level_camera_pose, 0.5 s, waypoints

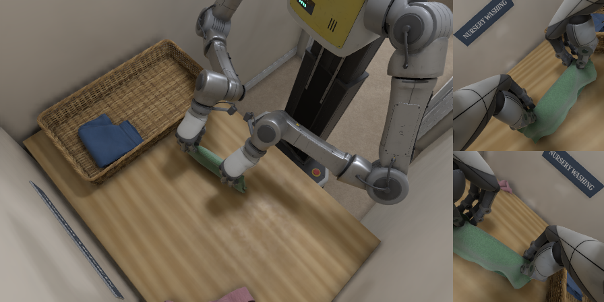R -52 989 525, 2 100 3, -61 3 -79, 3, tips 16 38 135, 25 57 136, 7 58 137, -11 51 132. L 71 989 425, 3 100 2, 81 -4 59, 2, tips 17 -39 135, 25 -59 136, 6 -57 136, -11 -52 132. Base. Camera 1089, 5 89 46, 100 -6 0
R487747381502600503439503421003t500500500i500500500m500500500r500500500 L518747356503600502581496559002t500500500i500500500m500500500r500500500 B500500500

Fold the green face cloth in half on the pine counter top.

R488747382502600503439503421000t502520493i497487495m499493496r500501500 L519747357503600502580496559000t502481493i498512495m500505498
